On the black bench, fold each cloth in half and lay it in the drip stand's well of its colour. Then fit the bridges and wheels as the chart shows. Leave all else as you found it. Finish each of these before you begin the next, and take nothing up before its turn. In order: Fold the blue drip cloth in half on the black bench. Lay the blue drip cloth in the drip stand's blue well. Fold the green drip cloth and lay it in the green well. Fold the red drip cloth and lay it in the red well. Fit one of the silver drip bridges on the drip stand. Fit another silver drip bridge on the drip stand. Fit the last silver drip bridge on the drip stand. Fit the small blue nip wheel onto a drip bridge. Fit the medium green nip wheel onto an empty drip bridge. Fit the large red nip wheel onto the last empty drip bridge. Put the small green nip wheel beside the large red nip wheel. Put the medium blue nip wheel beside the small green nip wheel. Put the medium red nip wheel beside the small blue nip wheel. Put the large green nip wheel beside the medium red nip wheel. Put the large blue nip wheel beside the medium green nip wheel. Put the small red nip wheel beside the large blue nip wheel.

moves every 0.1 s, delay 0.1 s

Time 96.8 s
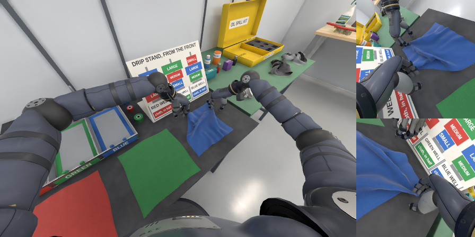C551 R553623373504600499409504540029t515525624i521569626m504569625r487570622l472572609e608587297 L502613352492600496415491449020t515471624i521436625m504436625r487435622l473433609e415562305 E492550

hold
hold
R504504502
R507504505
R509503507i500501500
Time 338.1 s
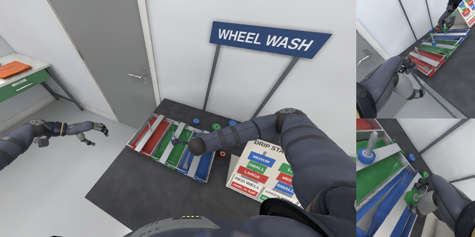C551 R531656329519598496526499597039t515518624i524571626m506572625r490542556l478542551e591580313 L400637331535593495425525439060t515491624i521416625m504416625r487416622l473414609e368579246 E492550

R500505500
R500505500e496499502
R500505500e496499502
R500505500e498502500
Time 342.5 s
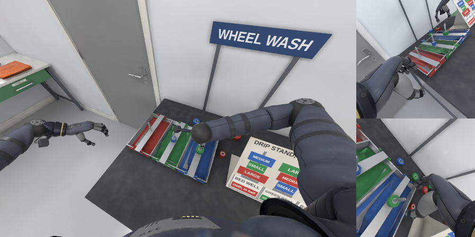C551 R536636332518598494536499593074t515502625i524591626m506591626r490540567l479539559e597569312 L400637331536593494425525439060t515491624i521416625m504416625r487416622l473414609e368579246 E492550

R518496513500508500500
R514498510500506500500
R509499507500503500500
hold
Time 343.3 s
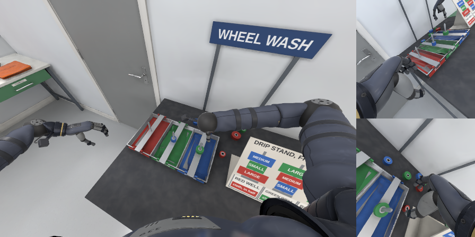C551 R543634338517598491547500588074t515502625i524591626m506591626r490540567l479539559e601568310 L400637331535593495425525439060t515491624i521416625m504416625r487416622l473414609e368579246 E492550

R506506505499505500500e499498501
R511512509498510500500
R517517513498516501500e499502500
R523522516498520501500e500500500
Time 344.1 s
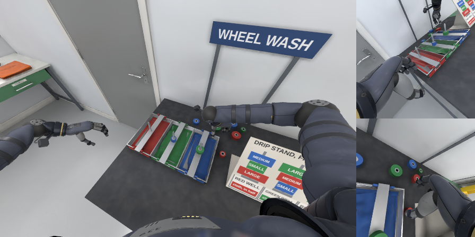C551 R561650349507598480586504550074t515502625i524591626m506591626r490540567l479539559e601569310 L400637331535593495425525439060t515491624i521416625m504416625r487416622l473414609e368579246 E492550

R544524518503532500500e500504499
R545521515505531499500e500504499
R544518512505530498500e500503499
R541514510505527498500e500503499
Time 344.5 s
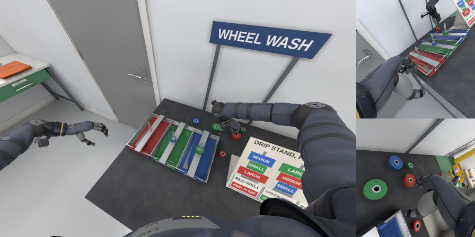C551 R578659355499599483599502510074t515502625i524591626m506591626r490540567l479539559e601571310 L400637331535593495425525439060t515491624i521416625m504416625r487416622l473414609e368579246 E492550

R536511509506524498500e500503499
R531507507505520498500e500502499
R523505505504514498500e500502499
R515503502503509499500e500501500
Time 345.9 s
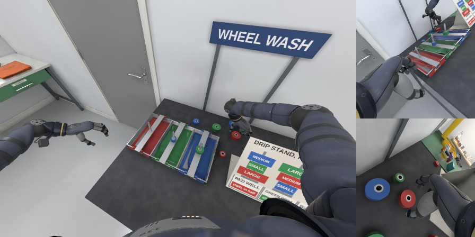C551 R596665360498600493596500471074t515502625i524591626m506591626r490540567l479539559e600574310 L400637331535593495425525439060t515491624i521416625m504416625r487416622l473414609e368579246 E492550

R500506500
R500505500
R500505500
R500506500
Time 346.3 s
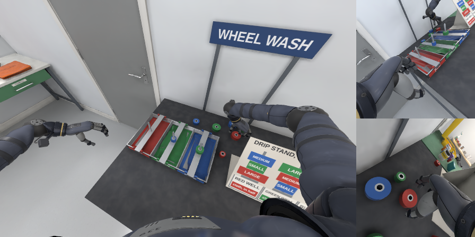C551 R596668360498600493596500471074t515502625i524591626m506591626r490540567l479539559e599575310 L400637331535593495425525439060t515491624i521416625m504416625r487416622l473414609e368579246 E492550

R500506500
R500505500
R500505500
R500506500
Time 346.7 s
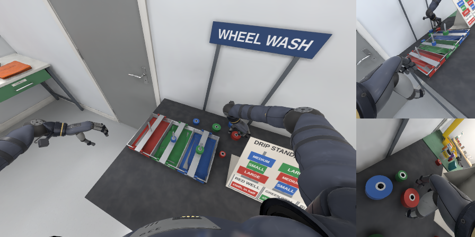C551 R596670360498600493596500471074t515502625i524591626m506591626r490540567l479539559e598577310 L400637331535593494425525439060t515491624i521416625m504416625r487416622l473414609e368579246 E492550

R500506500
R500505500
R500505500
R500505500
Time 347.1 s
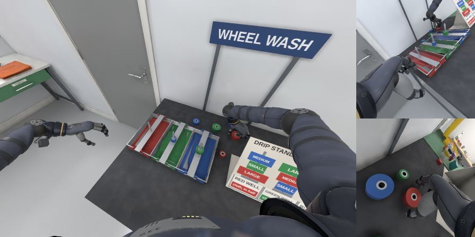C551 R596673360498600493596499471074t515502625i524591626m506591626r490540567l479539559e596578310 L400637331535593495425525439060t515491624i521416625m504416625r487416622l473414609e368579246 E492550

R500504500
R500503500
hold
hold
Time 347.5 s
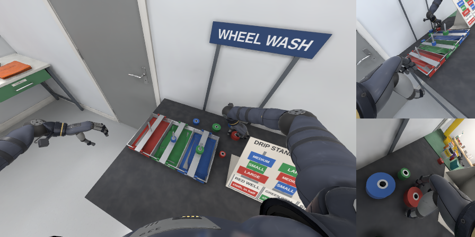C551 R596675360498600493596500471074t515502625i524591626m506591626r490540567l479539559e596579310 L400637331535593495425525439060t515491624i521416625m504416625r487416622l473414609e368579246 E492550

hold
Rt500504500i500497500m500495500
hold
Ri500496500m500495500
Rt500504500i500496500m500495500
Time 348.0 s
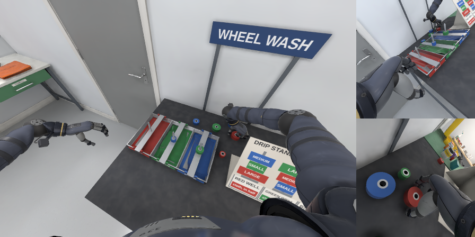C551 R596675360498600493596500471067t515505625i524588626m506586626r490540567l479539559e596579310 L400637331535593495425525439060t515491624i521416625m504416625r487416622l473414609e368579246 E492550

Ri500496500m500495500
Rt500504500i500496500m500495500
Rt499504500i500496500m500495500
Ri500496500m500498500
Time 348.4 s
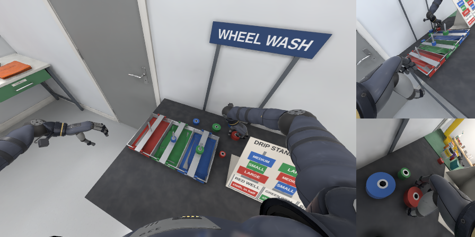C551 R596675360498600493596500471058t515509625i524583626m506581626r490540567l479539559e596579310 L400637331535593495425525439060t515491624i521416625m504416625r487416622l473414609e368579246 E492550

Rt500504500i500495500m500500499
Rt500504500i500495500m500501500
Rt500499500i500495500
Rt500503500i500498500m500497500r500500499
Rt501509499i499496499m500495499r500500497l500501498
Rt501515498i499495499m500493498l501500497
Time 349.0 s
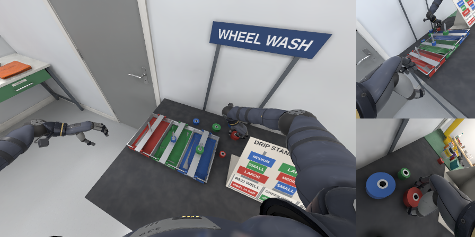C551 R596675360498600493596500471054t515511625i524579626m506580625r490540566l479539559e596579310 L400637331535593495425525439060t515491624i521416625m504416625r487416622l473414609e368579246 E492550

Rt501513499r500500497l501501497
Rt500514499i500492500m500493499r500500497l501501498
Ri499492499m500492499r500500497l501500498
Rr500500497l500500498
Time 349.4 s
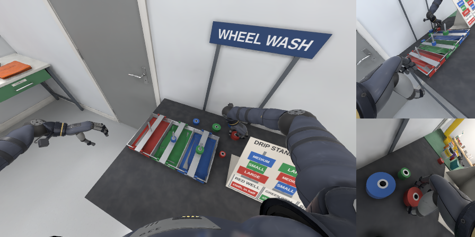C551 R596675360498600493596500471051t515513625i524579626m506579625r490540562l479540556e596579310 L400637331535593494425525439060t515491624i521416625m504416625r487416622l473414609e368579246 E492550

Ri499493499r500500497l500500498
hold
Rt501514498m500494499r500501497l500501498
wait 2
R500491500r499501498l500501498
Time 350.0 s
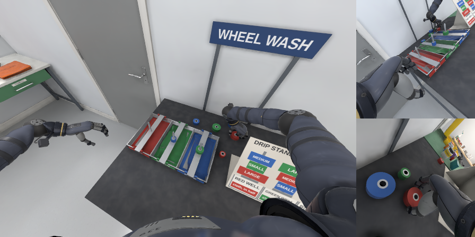C551 R596675360498600493596500471051t515513624i524579625m506579625r490541558l479541553e596579310 L400637331535593494425525439060t515491624i521416625m504416625r487416622l473414609e368579246 E492550

R500482500
R501473500
R499470499500499500500r500502499e513480498
R493472500500494500500
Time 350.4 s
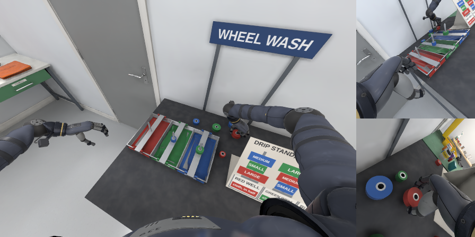C551 R596668360498600493596499471051t515513624i524579625m506579625r490542556l478542551e599575309 L400637331535593494425525439060t515491624i521416625m504416625r487416622l473414609e368579246 E492550

R486477501500488500500
R476480503500486500500
R468482504500486500500
R463485505500486500500
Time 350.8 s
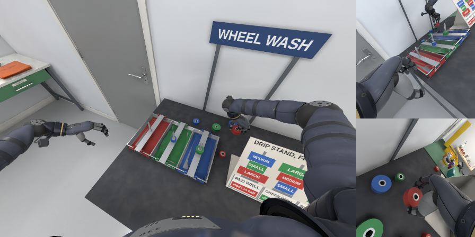C551 R588656361500600493599500488051t515513624i524579625m506579625r490543556l478542551e601568310 L400637331535593494425525439060t515491624i521416625m504416625r487416622l473414609e368579246 E492550

R462486504500486500500e488492510
R463488504500485500500
R465489504499485500500
R467490503499486500500
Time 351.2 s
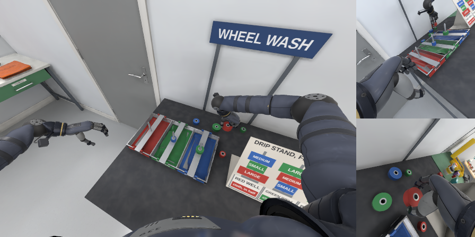C551 R572650362501600493599499511051t515513624i524579625m506579625r490543556l478542551e596565314 L400637331535593494425525439060t515491624i521416625m504416625r487416622l473414609e368579246 E492550

R467490504500486501500
R467491504500486501500
R467492504500486500500e485494508
R466492504500486500500e481493510
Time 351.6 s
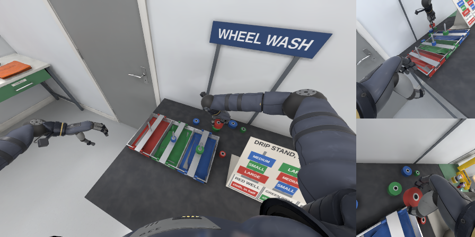C551 R557646364502600493595500532051t515513624i524579625m506579625r490543556l478542551e590563318 L400637331535593495425525439060t515491624i521416625m504416625r487416622l473414609e368579246 E492550

R466493504500486500500
R466493504500486500500
R466493503500486500500
R466494503501485501500
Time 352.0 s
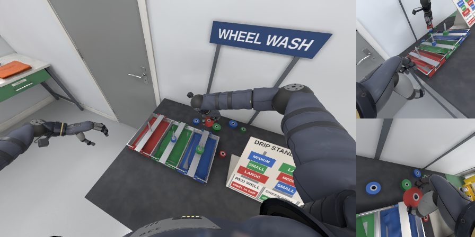C551 R542643366504600494586500551051t515513624i524579625m506579625r490543556l478542551e582562321 L400637331535593494425525439060t515491624i521416625m504416625r487416622l473414609e368579246 E492550

R466494503500485501500
R466494503500486500500e481494506
R466495503500486500500e479494506
R465496503500486500500
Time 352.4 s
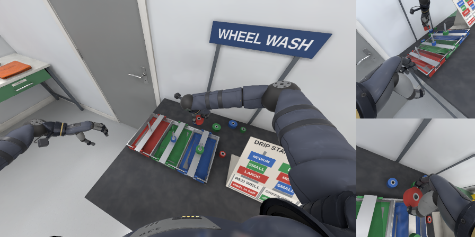C551 R527641368505600495572500569051t515513624i524579625m506579625r490543556l478542551e573560324 L400637331535593495425525439060t515491624i521416625m504416625r487416622l473414609e368579246 E492550

R466496502500486500500
R466496502500486500500
R465495502501486501500
R465495502501485501500e480495503
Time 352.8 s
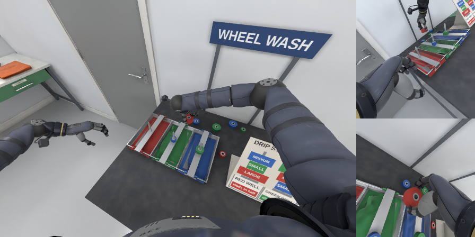C551 R512639369506600496556500583051t515513624i524579625m506579625r490543556l478542551e565561325 L400637331535593494425525439060t515491624i521416625m504416625r487416622l473414609e368579246 E492550

R465496502500485500500
R465496502500486500500
R465497501500486500500
R466497500500486500500
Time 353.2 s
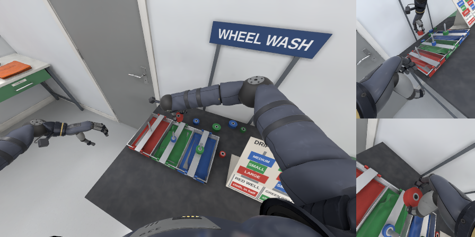C551 R497638370507600497536500593051t515513624i524579625m506579625r490543556l478542551e556560326 L400637331535593494425525439060t515491624i521416625m504416625r487416622l473414609e368579246 E492550

R466497499500486501500e479498500
R466497498500486501500
R466498497501486500500
R465499495501487500500
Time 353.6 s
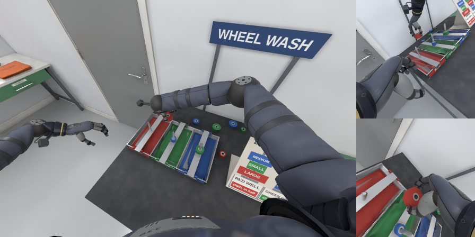C551 R481637369507600499516500599051t515513624i524579625m506579625r490543556l478542551e547560325 L400637331535593495425525439060t515491624i521416625m504416625r487416622l473414609e368579246 E492550

R465499494500488500500
R466498492500488501500e478500497
R467499491500489501500e480505496
R471499492500490500500e485513495
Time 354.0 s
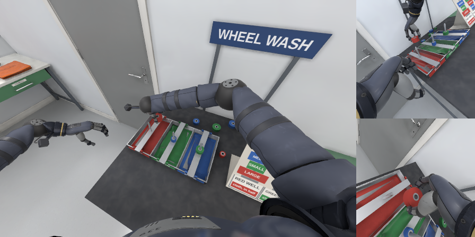C551 R466636367507600500497500600051t515513624i524579625m506579625r490543556l478542551e537561324 L400637331535593494425525439060t515491624i521416625m504416625r487416622l473414609e368579246 E492550

R476501494500492500500e486516495
R483504497e488513495
R489507498e491513495
R495505499
